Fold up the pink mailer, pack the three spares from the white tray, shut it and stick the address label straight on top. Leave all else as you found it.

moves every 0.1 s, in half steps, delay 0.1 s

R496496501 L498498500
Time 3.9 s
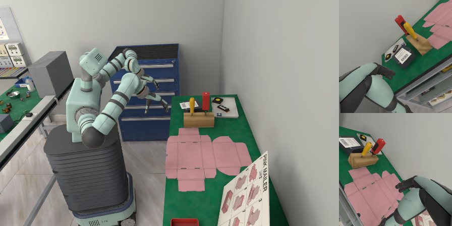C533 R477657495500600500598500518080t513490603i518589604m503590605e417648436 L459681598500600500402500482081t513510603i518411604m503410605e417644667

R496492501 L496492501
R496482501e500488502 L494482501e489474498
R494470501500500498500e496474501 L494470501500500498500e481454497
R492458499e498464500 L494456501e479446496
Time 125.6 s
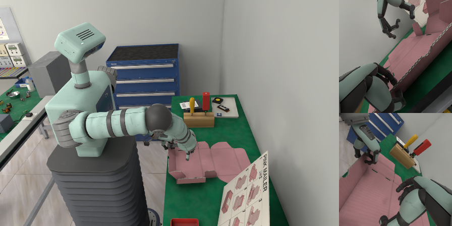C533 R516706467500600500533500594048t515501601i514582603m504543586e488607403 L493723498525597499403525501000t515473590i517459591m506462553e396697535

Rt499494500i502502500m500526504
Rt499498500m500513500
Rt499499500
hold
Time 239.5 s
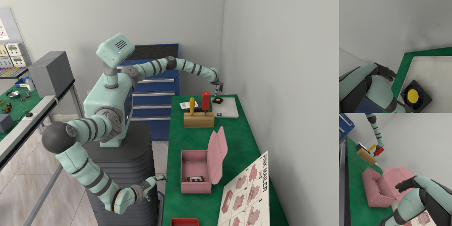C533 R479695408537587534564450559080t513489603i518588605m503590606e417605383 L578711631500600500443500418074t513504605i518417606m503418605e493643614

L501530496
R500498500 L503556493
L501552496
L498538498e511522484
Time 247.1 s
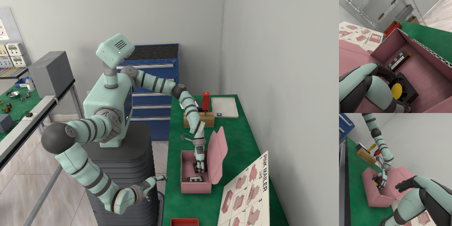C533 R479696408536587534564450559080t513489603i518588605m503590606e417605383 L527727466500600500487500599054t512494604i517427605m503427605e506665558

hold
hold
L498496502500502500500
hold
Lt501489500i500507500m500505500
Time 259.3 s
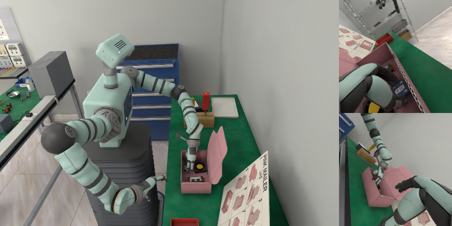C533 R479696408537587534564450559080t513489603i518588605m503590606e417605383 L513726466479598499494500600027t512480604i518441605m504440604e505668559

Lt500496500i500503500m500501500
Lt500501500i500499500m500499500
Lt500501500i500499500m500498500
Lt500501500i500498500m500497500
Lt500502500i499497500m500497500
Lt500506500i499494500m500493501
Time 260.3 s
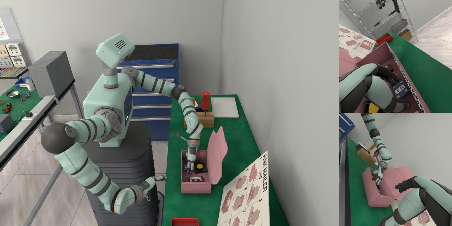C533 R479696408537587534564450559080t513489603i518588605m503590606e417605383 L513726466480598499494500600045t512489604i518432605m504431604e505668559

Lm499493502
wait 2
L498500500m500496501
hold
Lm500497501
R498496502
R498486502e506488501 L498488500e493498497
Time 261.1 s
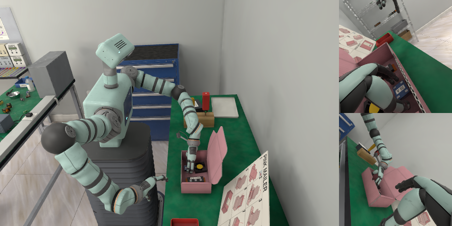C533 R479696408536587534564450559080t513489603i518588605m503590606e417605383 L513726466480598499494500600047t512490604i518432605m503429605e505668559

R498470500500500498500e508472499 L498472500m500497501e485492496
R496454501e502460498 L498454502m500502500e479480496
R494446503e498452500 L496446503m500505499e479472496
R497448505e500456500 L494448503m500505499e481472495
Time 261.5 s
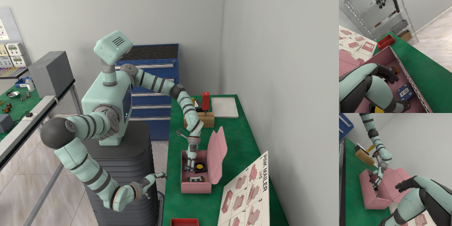C533 R479690408537586534563450559080t513489603i518588605m503590606e417599384 L513721466479598499494500600048t512490604i518432605m503426606e503666559

R498456502e499464496 L496456503e481474493
R500460502e499464494 L500458502e481474493
R500462502e501466494 L500464500e480476491
R498470500e502474489 L498474500e478482490
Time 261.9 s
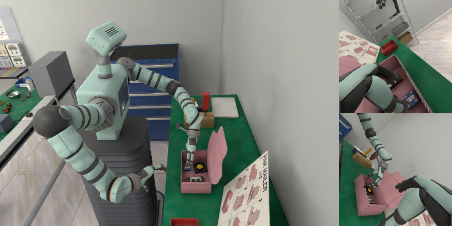C533 R479679408537586534563450559080t513489603i518588605m503590606e417588383 L513709466479598499494500600046t512490604i518432605m503431605e498658558

R498486502e505488491 Le483494493
hold
L498500502
hold
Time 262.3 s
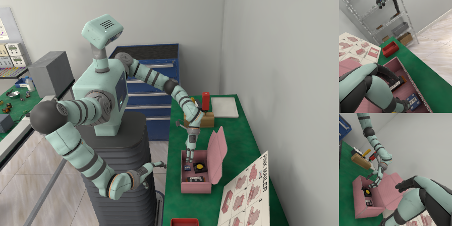C533 R479677408537586534563450559080t513489603i518588605m503590606e417586382 L513708466479598499494500600046t512490604i518432605m503431605e496658557

hold
R505502519502504500500 L500466524495486493500t500503500i500497500m500497500
R512512536504506497500 L502442546489470486500t500509500i500491500m500492500
R516514546505506495500 L503450562484460480500t500514500i500486500m500487500
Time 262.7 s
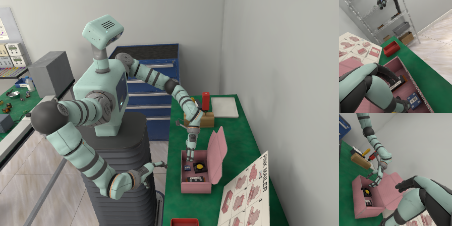C533 R481678410538586534564449557080t513489603i518588605m503590606e418589381 L514703469483599495487503599049t512491604i518430606m503430605e497656567

R516512546505508493500 L504470570484452478500t500517499i500485499m500484500e474524598
R516514544505508493500 L504480570482450479500t500513499i500488499m500487500e454548587
R515514540503506495500 L504482568482450477500e440562575
R508506525502504498500 L504484568481450475500
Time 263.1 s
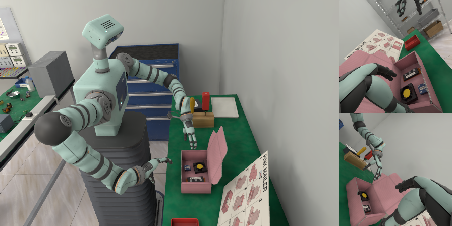C533 R485681419543583535565444552080t513489603i518588605m503590606e419595378 L516698481501598482459517589081t512508604i518414605m503414605e492661583

L505484566484452476500
L501490542491470485500
hold
hold
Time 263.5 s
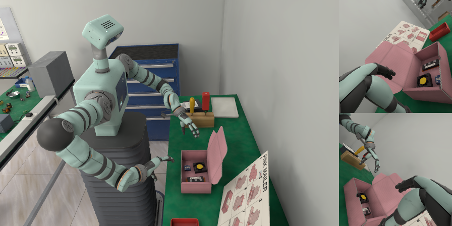C533 R486682422544582535565443551080t513489603i518588605m503590606e420597376 L518695493522594474437534570081t512510603i518411604m503411605e479673593

L500498502
hold
L498496502
hold
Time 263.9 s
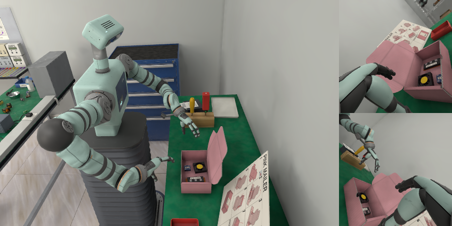C533 R486683421544582535565443551080t513489603i518588605m503590606e420597376 L518695493523594475437534570081t512510603i518411604m503411605e478674593

R499496504
hold
hold
R498496502
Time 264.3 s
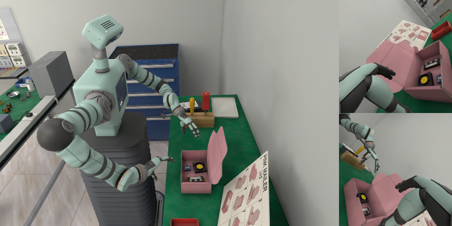C533 R486682422544582535565443551080t513489603i518588605m503590606e420597376 L518695493523594475437534570081t512510603i518411604m503411605e478674593

hold
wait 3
B500497500
B499488499
B498474499
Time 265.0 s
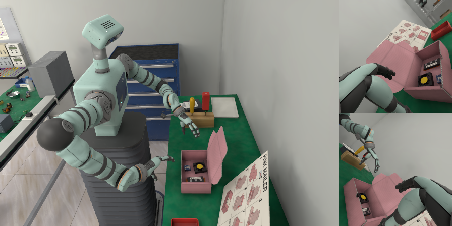C533 R486682422544582535565443551080t513489603i518588605m503590606e420597376 L518695493523594475437534570081t512510603i518411604m503411605e478674592

B497460498
B496450498
B495444498
B495442497
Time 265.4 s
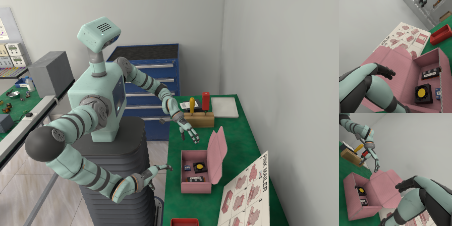C533 R484682406545583535565444550080t513489603i518588605m503590606e417597360 L516695477523594474437534570081t512510603i518411604m503411605e477674576

B495446497
B496454498
B497466499
B499480499
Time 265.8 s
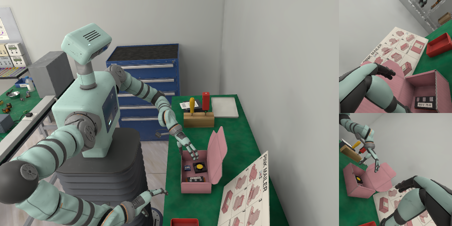C533 R480683380545582535566443549080t513489603i518588605m503590606e413597337 L512695451523594475438534571081t512510603i518411604m503411605e474674553

hold
hold
L499498506498500500500
hold
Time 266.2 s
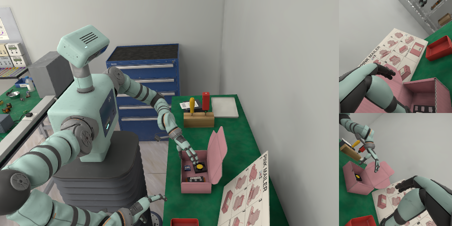C533 R479682376545582535566443550080t513489603i518588605m503590606e413597332 L512695448522594474438534571081t512510603i518411604m503411605e474674548

hold
L497496494
hold
hold
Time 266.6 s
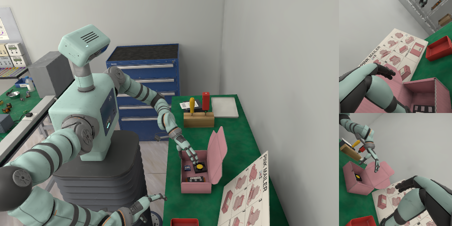C533 R479682376545582535566443550080t513489603i518588605m503590606e413597332 L512695447522594474438534570081t512510603i518411604m503411605e474674547

hold
hold
hold
hold
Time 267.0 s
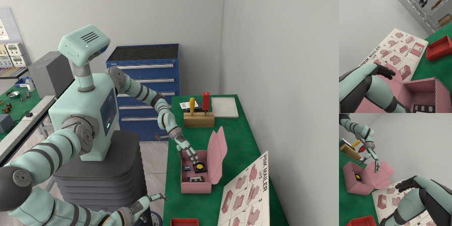C533 R479682376545582534566443550080t513489603i518588605m503590606e413597332 L512695448522594474438534570081t512510603i518411604m503411605e474674548

hold
hold
hold
hold
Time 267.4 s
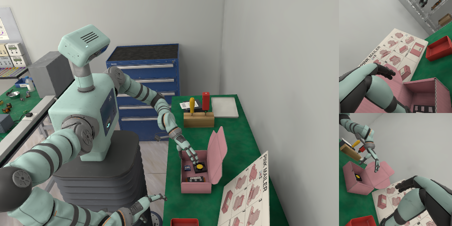C533 R479682376545582535566443550080t513489603i518588605m503590606e413597332 L512695447522594474438534570081t512510603i518411604m503411605e474674548

hold
hold
hold
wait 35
R539514526501504496500 L516504546495494493500
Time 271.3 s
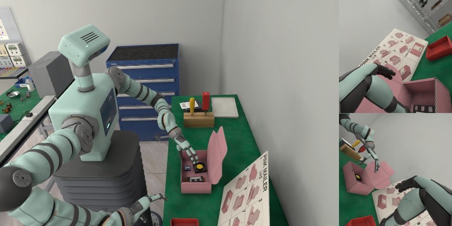C533 R479682376545582535566443550080t513489603i518588605m503590606e413597332 L512695447522594474438534570081t512510603i518411604m503411605e474674547

R580532549505510493500 L534512594487486484500
R593536559505512491500 L541516611485484482500
R594534561503512491500 L541518611485484482500
R593536559503512491500 L541518609484484480500
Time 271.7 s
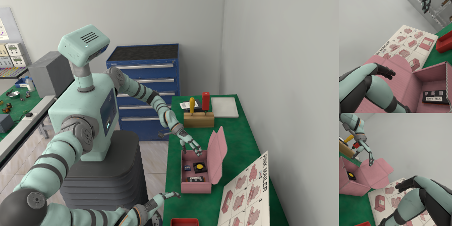C533 R494688384550579534566439544080t513489603i518588605m503590606e420613327 L519697463532590470436544563081t512510603i518411604m503411605e465674560

R593536557505512491500 L539516611486482480500
R593536557505512491500 L539516609486482480500
R593536557505512491500 L541518609484484480500
R595536557505512491500e577584548 L541518609484484480500
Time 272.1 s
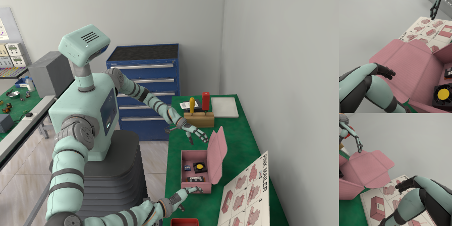C533 R515697396558575533565434537080t513489603i518588605m503590606e434637330 L529701486548580465436559549081t512510603i518411604m503411605e449676571

R588534554503512491500 L538516603487484482500
R553520536 L521510565492488489500
R516504511 L506502523
hold
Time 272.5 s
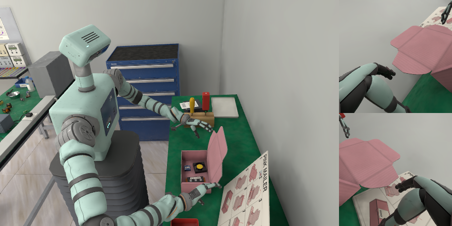C533 R533704406563571531564430531080t513489603i518588605m503590606e448652339 L538704505560571463439570537081t512510603i518411604m503411605e438680572

hold
L498498498
hold
R500498500
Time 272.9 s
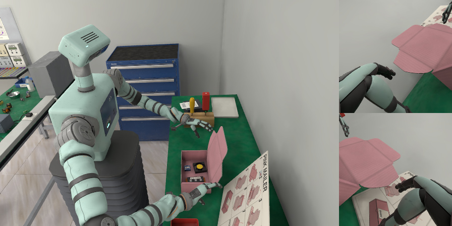C533 R533704406564571530564430531080t513489603i518588605m503590606e448652339 L538704505561571464439571536081t512510603i518411604m503411605e438680571

R500498498
R500498498
hold
hold
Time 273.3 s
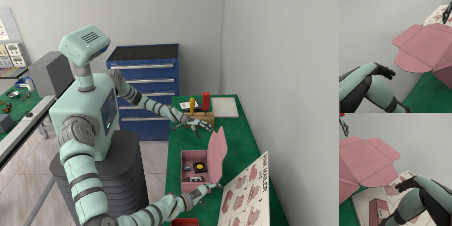C533 R534704406564571530564430531080t513489603i518588605m503590606e448652339 L538704506561571464439571536081t512510603i518411604m503411605e438680571

hold
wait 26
R515496514 L514496485
R529496525 L528496473
R521496525 L520496474
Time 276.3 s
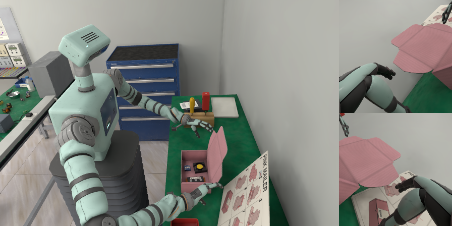C533 R536704408564571530564430531080t513489603i518588605m503590606e451653341 L540704503561571464439571536081t512510603i518411604m503411605e441681569

R505494519 L503492481
R488492514 L488490488
R479488510 L478490492500500498500
R477488508 L476490492
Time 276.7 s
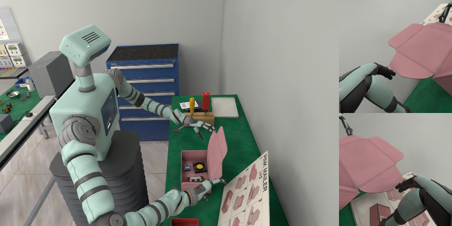C533 R537704411564571530564430531080t513489603i517588605m503590606e452653342 L541704500560571464439570536081t512510603i518411604m503411605e442682568

R477490510i501502499 L479490494
R480492512 L480490491
R480492514 L480492489i502499500
R478492516i503505498 L477492486i503497499
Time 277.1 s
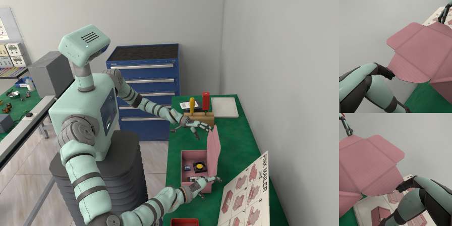C533 R533702413564571530564430530080t513489603i515586605m503590606e451653341 L537702499561571464439571536081t512510603i515413605m503411605e438683568

R479492518 L479490483
R481494520i504507498 L480492481
R483494521i505507498 L480494481i504496499
R483494521i505506498 L482496481i505496499
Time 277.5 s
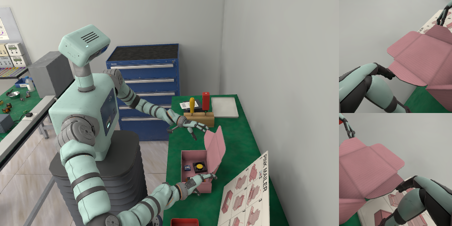C533 R529701416564571530564429530080t513489603i516587605m503590606e450653340 L533700496561570464439571535081t512510603i515413605m503411605e435684567

R483494521i505504498 L480496479i505496499e495502497
R480496524 L478498479
R478496524 L478498477i503499500
R480496528i501502499 L481498473
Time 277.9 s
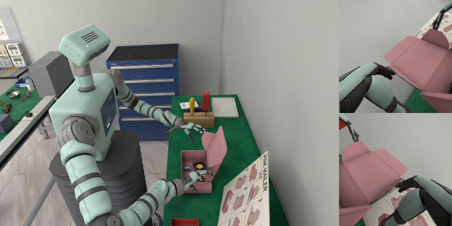C533 R526700420564571530564430530080t513489603i519591604m503590606e450654341 L529700492561570464439571535081t512510603i519409604m503411605e433686566

R490496524i501502499 L488496476i502500500
R496494490i501502499 L496494511i501500500
R498492452i501502499 L500492549i501500500
R497492436 L501492567
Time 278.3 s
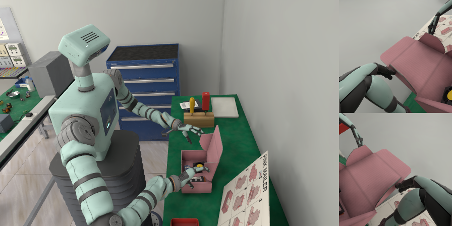C533 R523700423564571530564430530080t513489603i519589604m503590606e451655342 L526700489561570464439571536081t512511603i520410604m503411605e432687564

R497494438i500503499 L501492563
R497494462i499502499 L501494538i498501500
R500496486i498501500 L500498514
hold
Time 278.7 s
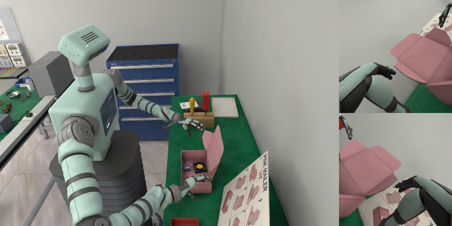C533 R523699411564571530564430531080t513489603i519590604m503590606e445649336 L527699502561570464439571536081t512511603i519410604m503411605e430681573

hold
hold
hold
R494496501 L496496499
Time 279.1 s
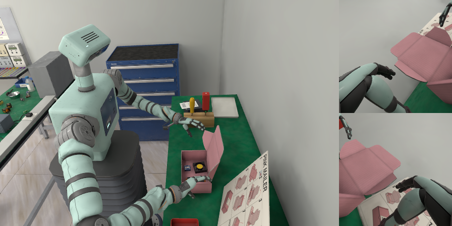C533 R523699411564571530564430531080t513489603i518590604m503590606e445649336 L527699502561571464439571536081t512511603i518411604m503411605e430681572

hold
hold
hold
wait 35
R490470536505502491500 L463506496506500513500
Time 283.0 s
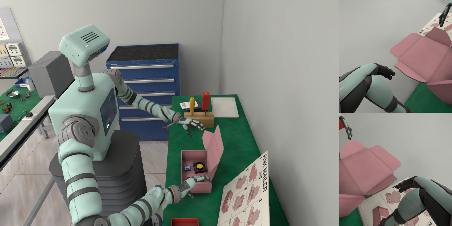C533 R523699411564571530564430531080t513489603i518590604m503590606e444649336 L527699501561570464439571536081t512511603i518411604m503411605e430681572

R484444570509506482500 L430512494515502526500
R488434581509506480500 L418514494517504529500
R500434583507504483500 L419516492517504529500
R523438577504502489500 L430522482515502526500
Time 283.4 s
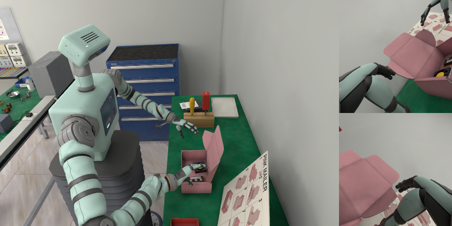C533 R521689423571563531558422525080t513489603i518590604m503590606e448654340 L515702500549582470430558542081t512510603i518411604m503411605e428675579

R543440574 L444528467512502520500
R551442570 L467532451508502513500e509530472
R552446566 L487532445e511542459
R552466556502500500500 L494530463e502534467
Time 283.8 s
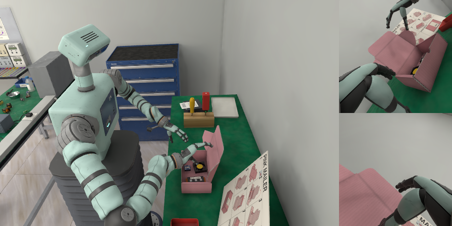C533 R530677439574559531554419524080t513489603i518590604m503590606e461656350 L502709494536590477423543548081t512510603i518411604m503411605e428676577

R550490544 L495530483e495520481
R547506537 L497526494e494510489
R542514529 L498524498e495506493
R519520515 L498514498
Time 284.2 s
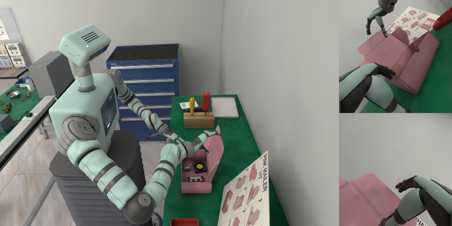C533 R543674451575559532554419523080t513489603i518590604m503590606e473657363 L502717489536591477423542548081t512510603i518410604m503410605e427682571

R494520503500500498500
R475516498501500496500 Li499503501
R465512498503500493500 Li499504502
R457508499505500491500i500496502 Li499505502m501502501
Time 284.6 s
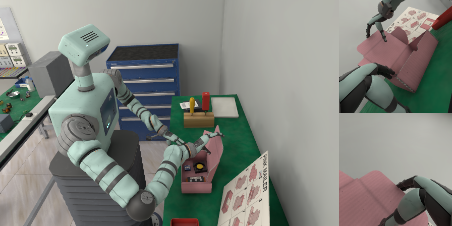C533 R542678452576557532553418523080t513489603i517593603m503590606e471660364 L501717489537590477424543548081t512511603i518408603m503409605e426682571

R451508500506500489500i500492503
R449512501506500489500i500490504m500499500 Li500506502m502502501
R451518500504500489500i500488505m500498500
R452524502504500489500i500486506 Lm502503500
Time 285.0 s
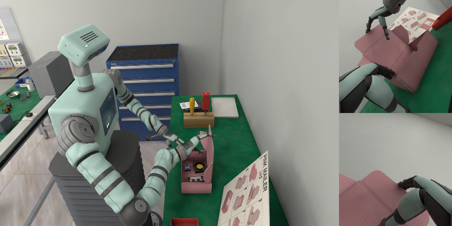C533 R532678453580549534545413519080t513489603i518597601m503592605e465667363 L501717489537590477424544548081t512511603i518409603m502409605e426682571

R454530502504500489500i500484506m500496500 Li499507502
R456536502504500489500i500482507
R458540501503500493500i500479507m501495500 Li499507502m503503501
R464544500502500498500i499477508m501495501 Li499508502
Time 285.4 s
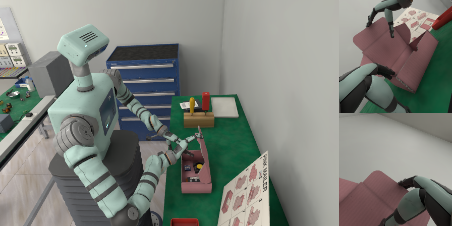C533 R521682454585538536535408515080t513489603i519599600m503592604e456676363 L501717489537590477424543548081t512511603i518409603m503410605e427682571

R469550499i498474509m500494502 Lm503503501
R475550494i498474508 Li499509503
R478542490i498482504m500499501 Li500511503
R484540491500500500500i499490502m500502500 Li499512503
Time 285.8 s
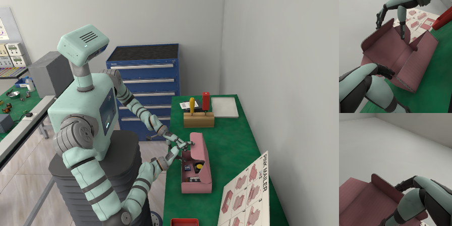C533 R513690454586536537533407514080t513489603i518582607m504587606e449681364 L501717489537590477424544548081t512510603i518410603m504410605e426682571

R494542491502500498500i499495501e495508507 Li499513503
R507542495503500495500i499498500e504506513 Li499513503
R514538498503500493500i499500500 Li499514503
R512524498501500496500i499502500 Li499515503
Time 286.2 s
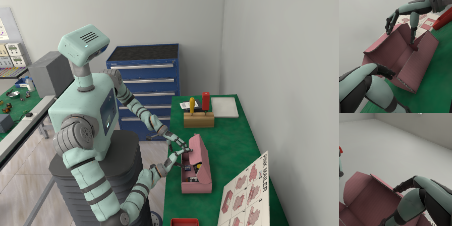C533 R511698453587533537530406513080t513490603i518578607m504589606e448683366 L502717489537590477424544548081t512510603i518411604m504411605e426683571

Ri499504499 Li499514503
Ri499504499 Lm502500500
Ri499504499
Ri500504499m500499500
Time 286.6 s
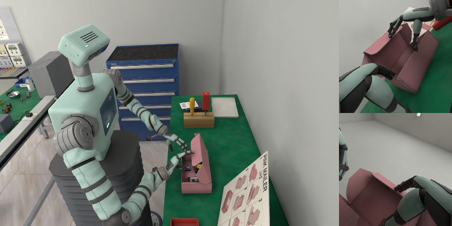C533 R513701453588531537528405512080t513490603i517583606m504590605e448684367 L502717489537590477424544548081t512510603i518412604m504412605e426682571

Ri500503499 Lm502499500
Ri500503499
Rm500496500
Ri500502499
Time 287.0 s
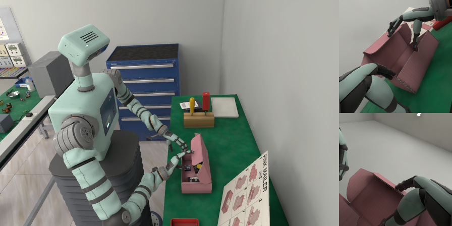C533 R513701453588531537528405512080t513490603i517588604m504593605e448684367 L502717489537590477424544548081t512510603i518412604m504412605e426682571

Rm499494501 Lm502498500
Ri501500500
R493490497498500502500m499494502 L499494504
R475468496497500507500i501502499m499493501 L502466514500504502500
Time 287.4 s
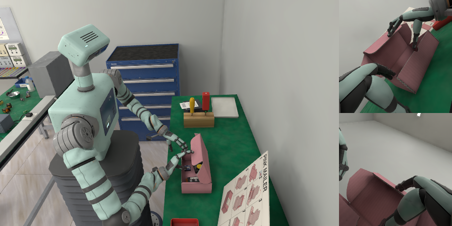C533 R513701453588531537528405512080t513489603i518587605m503592604e448683367 L502717489537590477424544548081t512510603i518412604m504411606e427682571

R465448488496500511500i500502499m500494501 L509446517496512501500m500499500
R467442471494498511500 L520446513491524497500i500497500m498500500
R475444450494494511500 L528454507487532496500i501488498
R489450425496490511500i500503499m500501500e501420415 L533462504485536495500i501488497
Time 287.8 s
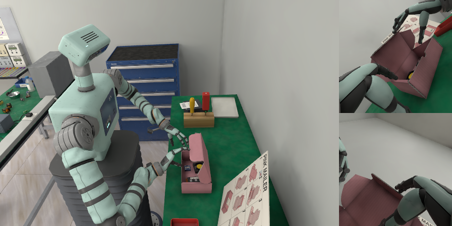C533 R507692450585538536535407516080t513489603i518586605m503586605e444680360 L504708491535589470429546553081t512510603i517424607m505410606e433673579

R506460416496482511500m500503500 L533464502485538495500i501492498
R519468424493468509500m500504500 L533466502485536495500
R528474440491456508500 L535466504485536493500i500497499
R536482459493452507500 L533466504485536493500
